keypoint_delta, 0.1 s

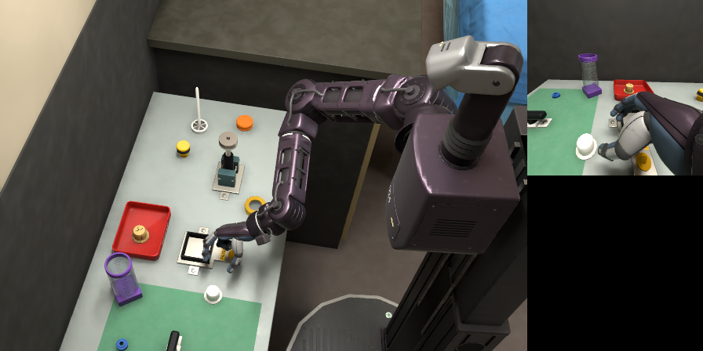R -50 1221 629, -30 79 -53, -87 0 50, 46, tips 12 10 105, 20 69 105, 6 69 105, -8 34 55, -18 32 50. Base. Camera 1294, 3 81 58, 100 -4 0

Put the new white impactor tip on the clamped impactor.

R506501490507500498498500500t500500500i500501500m500500500r500500500l500500500 B500500500
